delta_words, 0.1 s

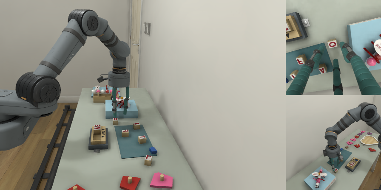R -100 443 1026, -1 100 -1, -63 0 78, 52. Camera 508, 2 32 95, 100 -5 0

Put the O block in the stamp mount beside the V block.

R down 4 tipaway 0
